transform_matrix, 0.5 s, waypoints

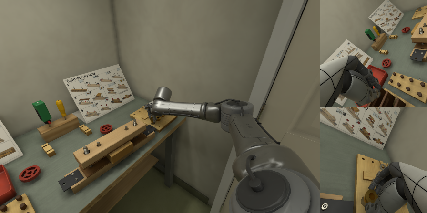R 739 -520 860, 0 0 -100, 96 -29 0, 27, tips 15 30 134, 25 73 135, 7 72 136, -11 45 62. L 573 239 1053, 0 0 -100, -94 34 0, 0, tips 18 -45 134, 26 -55 135, 6 -53 135, -11 -45 65. Base. Head -40 31. Camera 125 -59 1419, 65 -55 -52, -64 -76 0
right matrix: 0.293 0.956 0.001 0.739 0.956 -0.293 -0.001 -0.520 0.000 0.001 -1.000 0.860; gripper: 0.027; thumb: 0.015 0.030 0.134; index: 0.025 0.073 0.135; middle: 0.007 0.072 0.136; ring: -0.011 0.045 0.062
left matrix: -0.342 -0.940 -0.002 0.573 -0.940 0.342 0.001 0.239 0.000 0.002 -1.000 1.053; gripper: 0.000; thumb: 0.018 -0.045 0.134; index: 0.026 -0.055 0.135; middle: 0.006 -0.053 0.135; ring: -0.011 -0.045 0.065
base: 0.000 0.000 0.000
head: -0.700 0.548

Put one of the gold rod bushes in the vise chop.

right matrix: 0.293 0.956 0.000 0.735 0.956 -0.293 0.000 -0.508 0.000 0.000 -1.000 0.964; gripper: 0.012; thumb: 0.016 0.041 0.132; index: 0.025 0.069 0.134; middle: 0.007 0.067 0.134; ring: -0.011 0.045 0.061
left matrix: -0.342 -0.940 -0.001 0.573 -0.940 0.342 0.000 0.240 0.000 0.002 -1.000 1.053; thumb: 0.018 -0.048 0.133; index: 0.025 -0.053 0.134; middle: 0.006 -0.053 0.134
head: -0.701 0.548
